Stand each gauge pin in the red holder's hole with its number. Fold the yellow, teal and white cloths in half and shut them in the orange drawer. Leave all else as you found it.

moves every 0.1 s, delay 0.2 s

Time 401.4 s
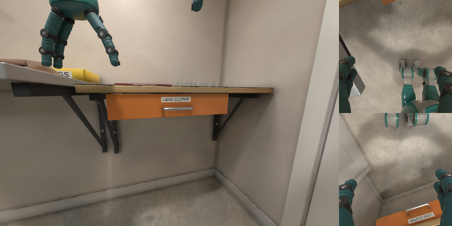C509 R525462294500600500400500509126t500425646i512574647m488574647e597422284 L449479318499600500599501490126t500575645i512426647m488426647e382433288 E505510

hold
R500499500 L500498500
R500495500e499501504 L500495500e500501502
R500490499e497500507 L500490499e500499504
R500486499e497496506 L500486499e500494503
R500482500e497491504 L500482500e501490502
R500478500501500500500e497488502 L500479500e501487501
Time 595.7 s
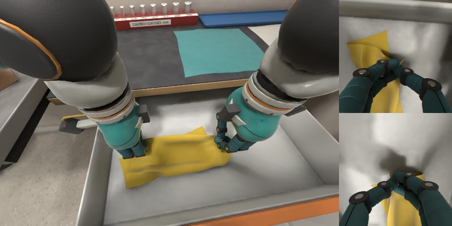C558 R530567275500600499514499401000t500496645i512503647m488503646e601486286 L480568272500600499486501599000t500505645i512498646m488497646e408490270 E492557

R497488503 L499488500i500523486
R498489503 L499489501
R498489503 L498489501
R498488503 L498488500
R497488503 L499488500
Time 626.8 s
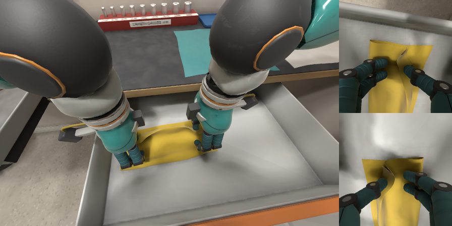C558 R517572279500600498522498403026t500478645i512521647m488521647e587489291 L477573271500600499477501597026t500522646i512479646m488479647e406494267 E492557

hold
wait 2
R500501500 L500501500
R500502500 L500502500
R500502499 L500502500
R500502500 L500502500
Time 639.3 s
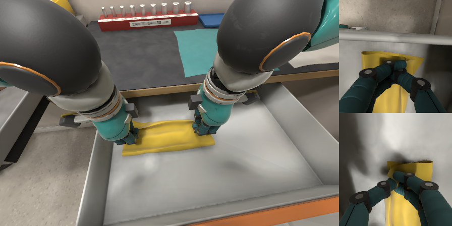C558 R518572286498599510514511402000t500494646i512504647m488504647e589489291 L473573280499599510487489599000t500488638i512509642m488506641e403492267 E492557

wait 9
L500497501496500500500t500485488
L500494502493500499500t500493493i500506495m500506496
L500495503495500499500t500512502i500486502m500487502
L500498501t500530507i500471505m500473505
Lt500531507i500474505
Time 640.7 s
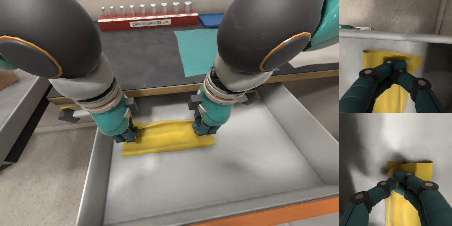C558 R518572286498599510514511402000t500494646i512504647m488504647e589489291 L473572280499600504486496599000t500489638i512508642m488505642e403490268 E492557

Lm500476506
Lt500527508i500475506m500476507
Lt500528509m500475508
Lt500529509i500474508m500474508
Li500474509
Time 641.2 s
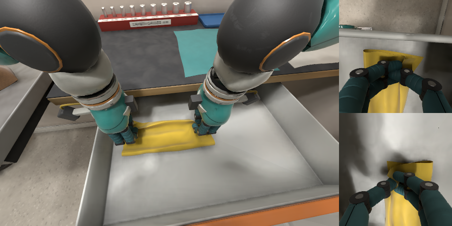C558 R518572286498599510514511402000t500494646i512504647m488504647e589489291 L473572280500600504486496599000t500496635i512502639m488501639e403490268 E492557

Lt500518505
Lm500495501
hold
hold
hold
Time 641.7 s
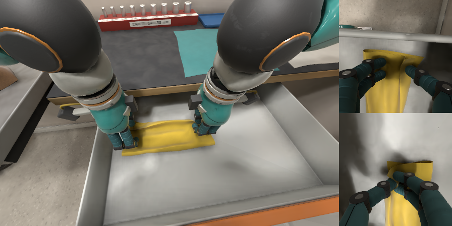C558 R518572286498599510514511402000t500494646i512504647m488504647e589489291 L473572280500600504486496599032t500525645i512476647m488476647e403490268 E492557

Li500500499m500501500
Lt500499501i500501500
hold
Li500501500
hold
Lt500499500i500501500m500501500
L500500502501500500500t500494498i500505499m500505499
L500500504503500500500t500497500i500502500m500503500
L500500504504500501500t500493498i500505498m500505498
L500500504504500501500t500501501i500499500m500500501
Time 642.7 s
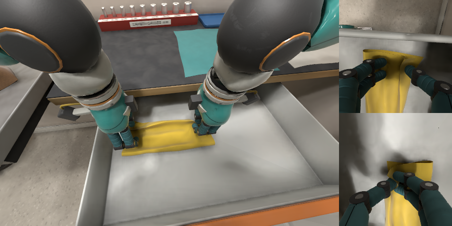C558 R518572286498599510514511402000t500494646i512504647m488504647e589489291 L473572281500600504486496599028t500523646i512478647m488478647e403490268 E492557

L501501504504500500500i500499500m500499500
L501502503503499500500t500503501
L500503502
L500504502501500501500
L500505501
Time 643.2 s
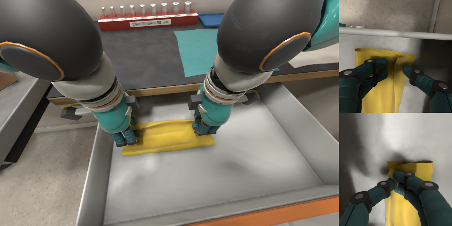C558 R518572286498599510514511402000t500494646i512504647m488504647e589489291 L473572283499599511486489598024t500521646i512480646m488480647e403491268 E492557

L500505500
hold
hold
hold
Lt500494500i500504500m500505500
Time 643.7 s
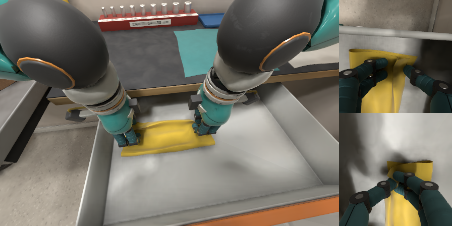C558 R518572286498599510514511402000t500494646i512504647m488504647e589489291 L473574283498599512486488598025t500522646i512479646m488479646e404492268 E492557

hold
Li500504500
Lt500494500i500504500m500505500
Lt500495500i500504500m500505500
Lt500495500i500504500
Lt500494500i500504500m500505500
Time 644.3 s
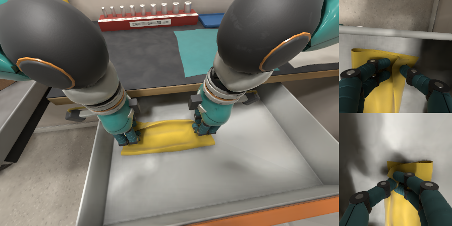C558 R518572286498599510514511402000t500494646i512504647m488504647e589489291 L473574283498599512486488598012t500514646i512484646m488485646e404492268 E492557

Lt500495500i500504500m500505500
Lt500494500i500504500m500505500
Lt500494500i500504500m500505500
Lt500494500i500504500m500505500
Li500505500m500506500
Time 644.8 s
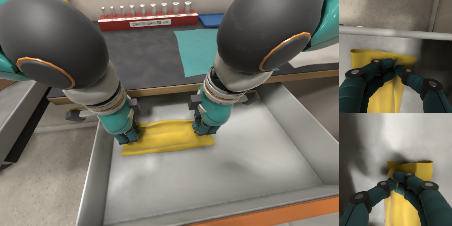C558 R518572286498599510514511402000t500494646i512504647m488504647e589489291 L473574283498599512486488598000t500507646i512490646m488492647e404492268 E492557

Lt500498499i500506500m500507499
Li500507499m500508498
Li500508499m500504498
Li500509498
Lt500482491i500512494m500513494
Lt500471482i500520488m500523488
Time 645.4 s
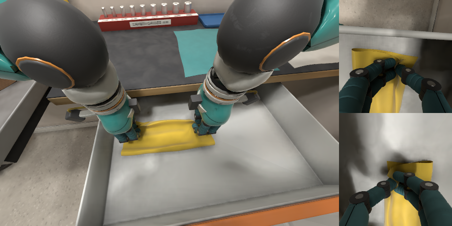C558 R518572286498599510514511402000t500494646i512504647m488504647e589489291 L473574283498599512486488598000t500508648i512492648m488494648e404492268 E492557

Lt500463474i500527483m500530483
hold
Lm500529483
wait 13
R500497498 L500498498
R500494497499500500500 L500494496499500499500
R501491496 L500491494498500499500
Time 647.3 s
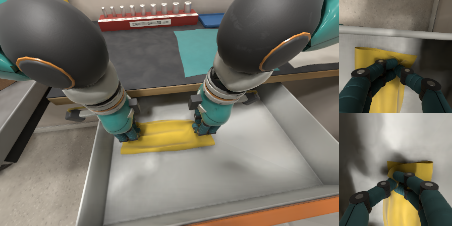C558 R518572286498599510514511402000t500494646i512504647m488504647e589489291 L473574283498599512486488598000t500506646i512495647m488494647e404492268 E492557

R502489494499500500500 L501488492498500500500e499491503
R502488493498500500500 L501485491498500500500
R501486493498500499500 L501484491498500500500
R501485492498500499500 L501484491498500500500
R501485492498500500500 L501483490497500500500
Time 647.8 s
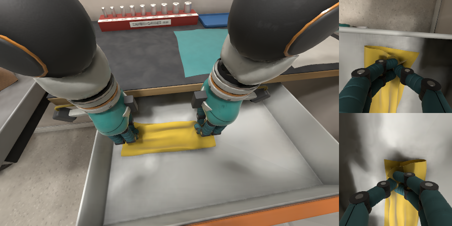C558 R519567284498600508514509401000t500494646i512504647m488504647e591486291 L474568280499600509486491599000t500506646i512495647m488494647e403488268 E492557

R501486492498500500500 L501484490
R502486492498500499500 L500484491498500500500
R502487493 L501486492498500499500
R501490495499501500500 L501488494
R500493497499500500500 L500492496499501500500
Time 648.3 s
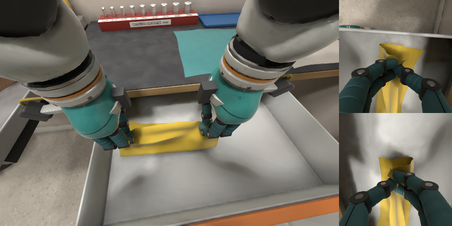C558 R520558279499600505514505401000t500494646i512504647m488504647e591482292 L474559274499600505486495599000t500506646i512495647m488494647e401485269 E492557

R500496498499500500500 L500495497499501500500
R500498498 L500498499499500500500
hold
L500500500
hold
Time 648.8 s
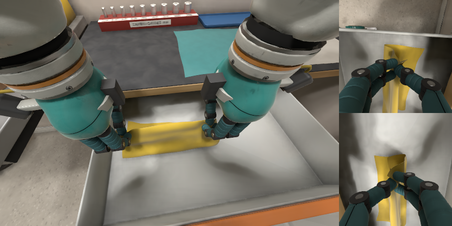C558 R520555277499600504514504401000t500494646i512504647m488504647e592480293 L474555272500600504486496599000t500506646i512496647m488494647e401483269 E492557

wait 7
R500495500 L500495500
R500489501499500500500 L500489500499500500500
R500483501 L500483500
R500479501499500500500 L500479500499500500500e499484504
R500475501498500500500 L500475500498500500500
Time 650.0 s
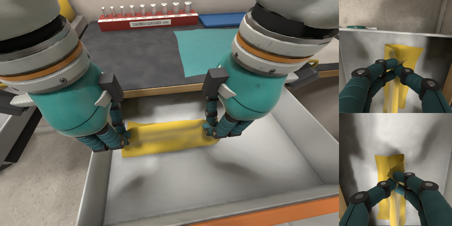C557 R521552276499600503514503401000t500494646i512504647m488504647e593479292 L475553270500600503486497599000t500506646i512496647m488494647e402481267 E492557

R500473501 L500472501
R500472503499500499500 L500471501
R500472504499500499500 L500471502499500500500
R499472503 L499472504
R499472505 L499472504499500500500
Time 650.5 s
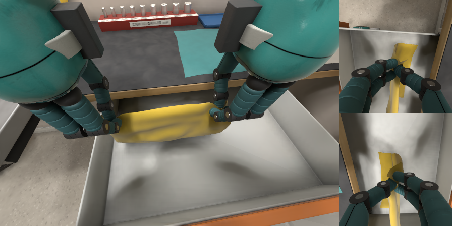C557 R521539276500600501514501401000t500494646i512504647m488504647e593469293 L475539270500600501486499599000t500506646i512496647m488494647e401472269 E492557

R499472506 L500472504
R499472506 L500472505
R499472506 L499472505e498479500
R499473505 L499472505e498479499
R499477505 L499476505e499483499
